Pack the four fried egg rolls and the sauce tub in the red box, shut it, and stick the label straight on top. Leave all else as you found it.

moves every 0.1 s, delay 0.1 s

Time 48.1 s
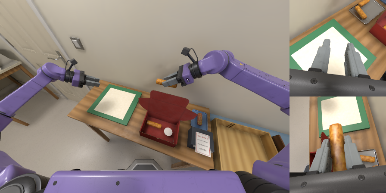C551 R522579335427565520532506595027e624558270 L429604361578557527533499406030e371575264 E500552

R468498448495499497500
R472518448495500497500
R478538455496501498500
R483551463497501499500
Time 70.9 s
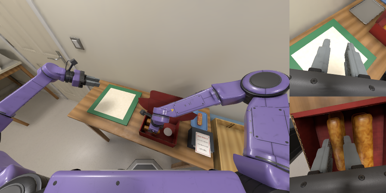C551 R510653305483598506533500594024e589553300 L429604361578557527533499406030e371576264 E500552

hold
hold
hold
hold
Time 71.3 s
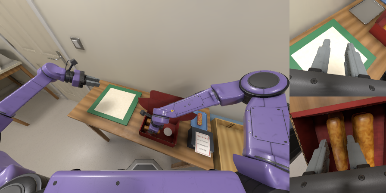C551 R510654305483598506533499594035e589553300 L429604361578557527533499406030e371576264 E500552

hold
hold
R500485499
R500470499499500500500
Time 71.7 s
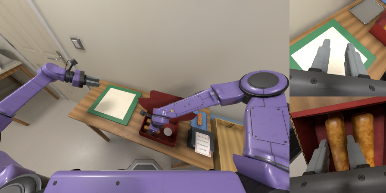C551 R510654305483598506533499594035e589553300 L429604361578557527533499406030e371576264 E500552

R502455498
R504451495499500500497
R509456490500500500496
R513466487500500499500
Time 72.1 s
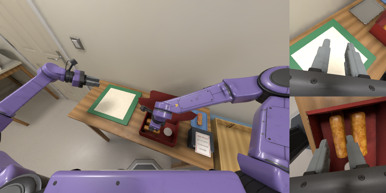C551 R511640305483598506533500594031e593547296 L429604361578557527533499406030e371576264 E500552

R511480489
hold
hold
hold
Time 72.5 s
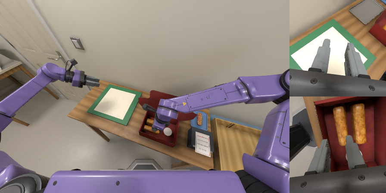C551 R514633301484598506533500594031e598542291 L429604361578557527533499406030e371576264 E500552

hold
hold
hold
B497500497
B486500487
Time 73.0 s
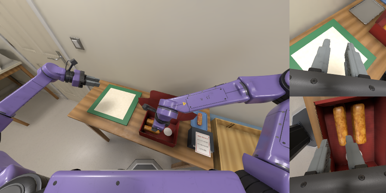C551 R514633301484599506533500594031e598542291 L429604361578557527533499406030e371576264 E500552

B472501472
L502497496 B458502457
R503497494 B447503447
R503498495 B440503441
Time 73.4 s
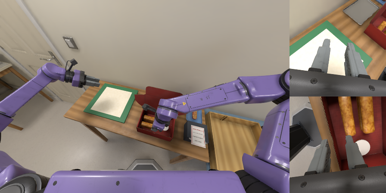C551 R514633301484599505533500594031e599542289 L429605361578557527533499406030e372575262 E500552

L501499498 B437503439
B439503440
B445503445
B455502455
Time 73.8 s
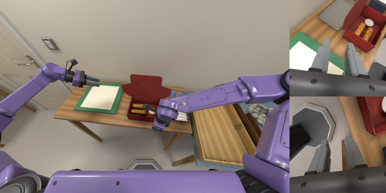C551 R514633301484599506533500594031e598542291 L429604361577557527533500406030e371576264 E500552

B467501469
R499501503 L498502503 B482501484
L496502503
R497501504499500500500
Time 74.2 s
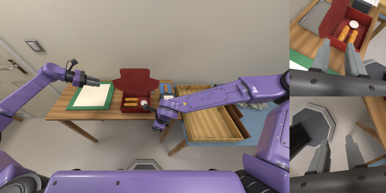C551 R514632302484598506533499594031e598542292 L429604362577557527533500406030e370576266 E500552

L498502503500500500500
R500500500 L501500500
hold
hold
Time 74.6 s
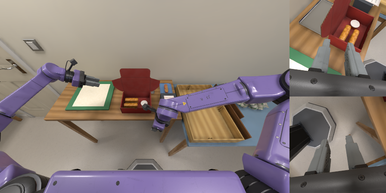C551 R514633301484599505533500594031e598542290 L429605361578557527533499406030e371575263 E500552

hold
hold
R505496520501497504500 L503510514499507502500 B500500500
R510491538503494509500 L508518526499515504500
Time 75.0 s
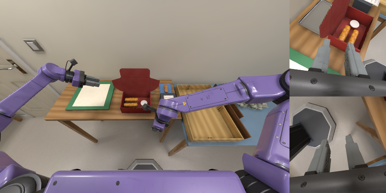C551 R514633301484599506533500594031e598542291 L429604361577557527533500406030e371575264 E500552

R516488554504493513500 L512525537499521505500
R518489559504493514500 L515527540499522506500
R518489560503493514500 L518528536499519505500
R517488559504494514500 L519527528500516505500
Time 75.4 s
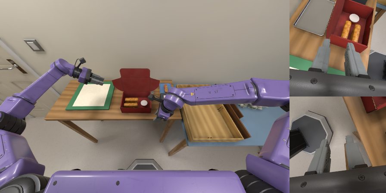C551 R518629316471596507526500596031e608547286 L432611372579561510513500401030e382577282 E500552

R516488557504495515500 L514519517
R517488557504495515500
R518489557503496515500
R518488557503496515500 L501500500500500500500
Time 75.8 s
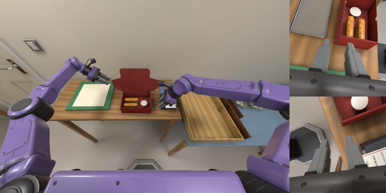C551 R524625337455589509519500598031e613555283 L437619379577564499499500400030e396578295 E500552

R518488558503496515500
R517487558503495515500 L500500500
R514487558503494515500
R509487557502492516500
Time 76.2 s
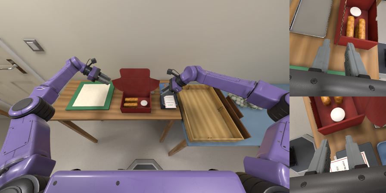C551 R531621357440579508514501599031e613562286 L437619379577564499499500400030e397578296 E500552

R498493551502491515500
R489498543501491513500
R487502527501494509500
hold
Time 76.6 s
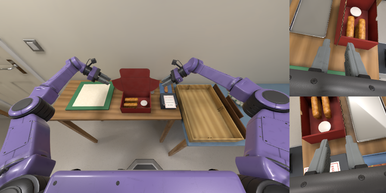C551 R532618375426567502504501600031e601569296 L437619379577564499499500400030e396578296 E500552

hold
R500499499501500500500
hold
R498502500 L501501500
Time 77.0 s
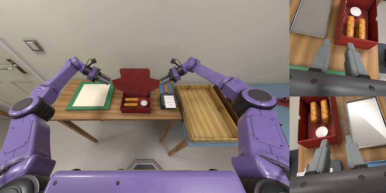C551 R530619378423564501501500600031e597571299 L437619379577564499499500400030e397578296 E500552

R490510500 L507507501
R481518500 L514512500
R475523499 L521515499500501500500
R475523499501500500469 L522516499
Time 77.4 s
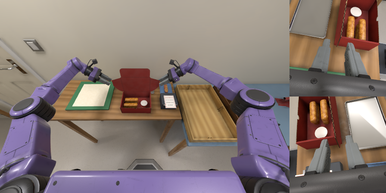C551 R527621378423564501501500600031e596572299 L439620379577564499499500400030e397579296 E500552

R482517499 L522517500
L521516499
L515511499
hold
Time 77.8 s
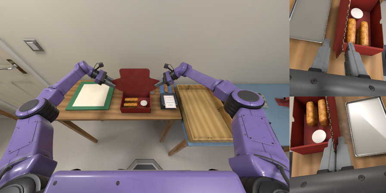C551 R520627378423564501501499600005e593575301 L448627379577564498498500400030e399582297 E500552

hold
R499503500 L500501501501500500470
hold
hold
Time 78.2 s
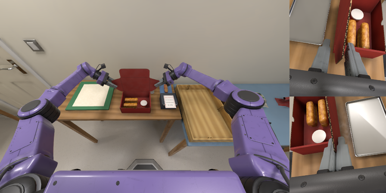C551 R520627378423564502501499600005e593575301 L449628379577564499498500400008e398583296 E500552

hold
hold
L499500501
Re500508500
R499503499499501499500 L499500501499499500500
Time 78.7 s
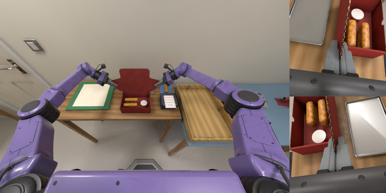C551 R520627378423564502501499600005e593575301 L449628379577564499498501400005e398583296 E500552

R499503497499507499500e513509493 L499500499500493500500
R499504495500514499500 L500500496500486500500
R498504492500519499500 L500500493500480500500
R498504491500522500500 L501500492500478500500
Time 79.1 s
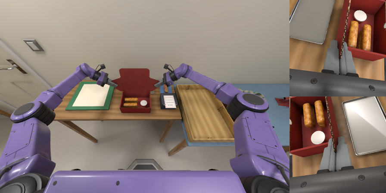C551 R520627377424564512514499599005e599577297 L449628378576564509511501401005e391583291 E500552

R497504492499522500500 L501500492500477500500
R497504493499523500500 L502500493500477500500
R497504493499523499500 L502500493499477500500
R496504492500523499500 L503500493499478500500
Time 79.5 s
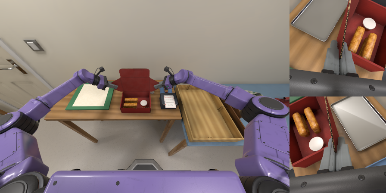C551 R519627375429564529537499593005e606576293 L449628375572564527535501406005e383584283 E500552

R496504493500522499500 L503500494499478500500
R496504493499522499500 L504500494499478500500
R496504494499521500500 L504501495499478500500
R495504493498521500500 L504501495499479500500
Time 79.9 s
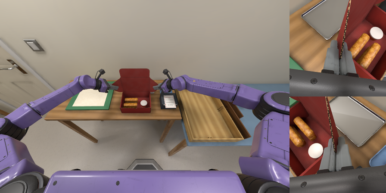C551 R518627372441564549563499578005e608563291 L451627373560564547561501421005e377581275 E500552

R494505494499521500500 L505501495499479500500
R494504495499522500500 L506500495499479500500
R494504496499523500500 L507500495499478500500
R494504496499523500500 L507501496499478500500
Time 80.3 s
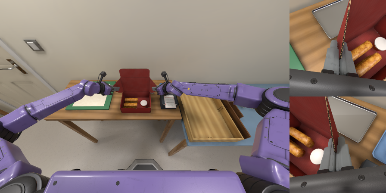C551 R516627370453564561579499562005e607562292 L452627371549564560577501436005e375579273 E500552

R493504497499523500500 L507501497499478500500
R493504498499523500500 L507501497499478500500
R493504498499523500500 L508501498499478500500e509508513
R493504499499522500500 L508501498499478500500e512509516
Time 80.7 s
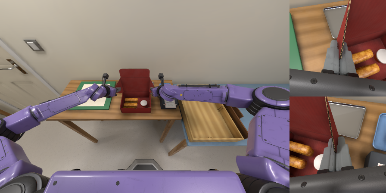C551 R514627369471563571592500538005e603565295 L455627370531564571591501459005e376580274 E500552

R493504499499522500500 L508501499499478500500
R493504500499523500500 L508501500499478500500
R493504499501523500500 L509501499500477500500
R494505498503523500500 L509502498502478499500
